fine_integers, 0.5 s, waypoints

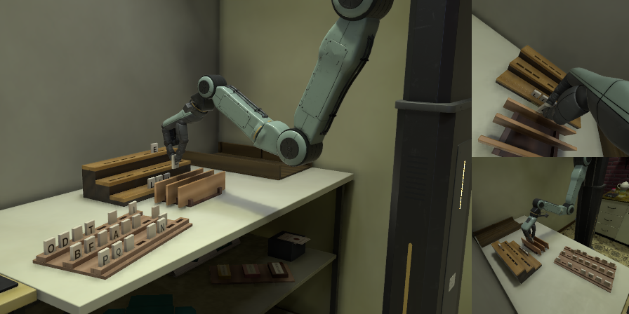R 682 7 142, 5 0 -100, 100 2 5, 0, tips 19 43 149, 22 66 151, 8 53 79, -14 51 69. Base. Camera -456 1198 477, 59 -78 -20, -80 -60 1
68222,690,14183,21727,22236,550,0,1923,4331,14853,2182,6564,15101,838,5279,7854,-1357,5074,6924,0,0,0

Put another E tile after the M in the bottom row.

76600,-7399,12302,22102,21785,678,0,2027,5060,14661,2294,5774,14863,839,5289,7855,-1352,4997,6955,-1,0,1
